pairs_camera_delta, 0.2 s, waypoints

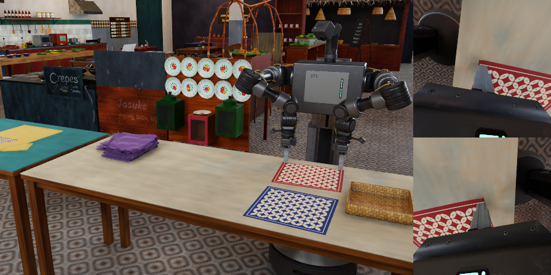R 405 108 1926, 0 96 29, 37 -27 89, 0. L 650 137 1833, 0 96 29, -37 27 -89, 0. Base. Camera 689, 0 -96 -29

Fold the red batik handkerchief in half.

R: position x=+0 y=-7 z=-3 rotation rx=+0.0 ry=+0.1 rz=+0.1 | L: position x=+0 y=-7 z=-3 rotation rx=+0.0 ry=-0.1 rz=+0.1 | base forward=+0 left=+0 turn_left=+0.0
